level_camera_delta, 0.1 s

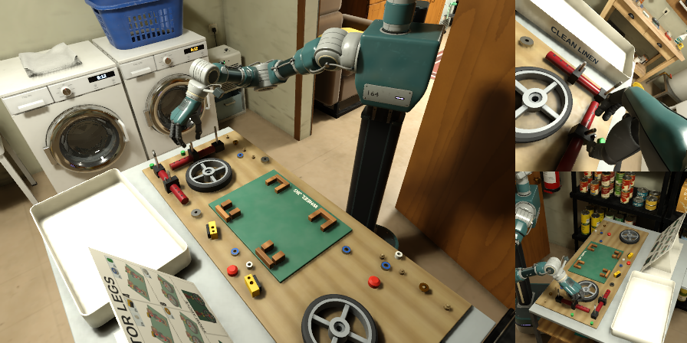R -254 607 911, 1 100 0, -78 1 -63, 42, tips 15 18 124, 24 74 126, 6 75 125, -10 40 66, -21 39 60. Base. Camera 703, -3 64 77, 100 5 0

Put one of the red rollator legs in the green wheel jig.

R500525499500502500495t500504500i500498500m500497500r500500500l500501499
